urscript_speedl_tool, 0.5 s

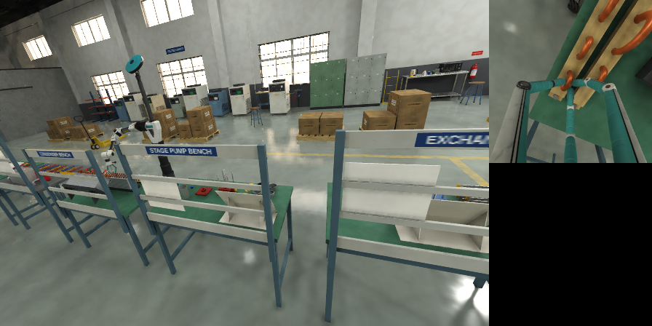R -1941 1057 2478, 0 100 0, -37 0 -93, 13, tips 0 -18 199, 9 5 200, -9 5 200. Base. Camera 1079, -5 41 91, 99 13 0

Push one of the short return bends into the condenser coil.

speedl(in_tool([0.001, -0.006, 0.001, 0.00, 0.00, 0.00]), a=5)
rq_move(248)
set_thumb([0.000, 0.003, -0.001])
set_index([-0.005, -0.002, -0.003])
set_middle([0.005, -0.003, -0.003])
set_base([0.000, 0.000, 0.000])
